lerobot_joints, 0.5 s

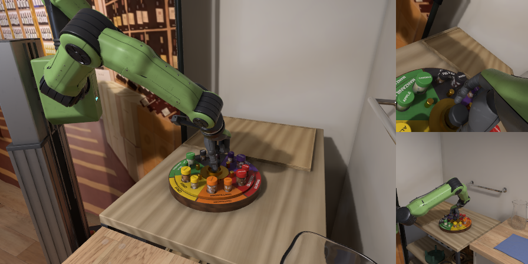R joints -39 129 88 42 86, 508 -370 74, 0 0 -100, 55 83 0, 20, tips 3 22 125, 28 70 126, 6 45 70, -10 42 62. Torso joints 621. Base. Camera 341 -1008 444, 17 91 -38, 98 -19 -2
{"j1.pos": -39.5, "j2.pos": 128.7, "j3.pos": 88.1, "j4.pos": 41.9, "j5.pos": 86.1, "grip.pos": 21, "thumb_x.pos": 3.0, "thumb_y.pos": 22.0, "thumb_z.pos": 124.9, "index_x.pos": 27.7, "index_y.pos": 70.2, "index_z.pos": 126.0, "middle_x.pos": 6.3, "middle_y.pos": 44.6, "middle_z.pos": 69.7, "ring_x.pos": -10.0, "ring_y.pos": 41.9, "ring_z.pos": 62.0, "t1.pos": 621.4, "forward.pos": 0.0, "left.pos": 0.0, "turn_left.pos": 0.0}

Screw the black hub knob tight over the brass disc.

{"j1.pos": -39.5, "j2.pos": 128.7, "j3.pos": 88.0, "j4.pos": 42.0, "j5.pos": 86.1, "grip.pos": 1, "thumb_x.pos": 8.4, "thumb_y.pos": 39.7, "thumb_z.pos": 124.0, "index_x.pos": 26.8, "index_y.pos": 51.3, "index_z.pos": 122.1, "middle_x.pos": 6.3, "middle_y.pos": 44.6, "middle_z.pos": 68.9, "ring_x.pos": -9.9, "ring_y.pos": 41.9, "ring_z.pos": 62.1, "t1.pos": 621.4, "forward.pos": 0.0, "left.pos": 0.0, "turn_left.pos": 0.0}
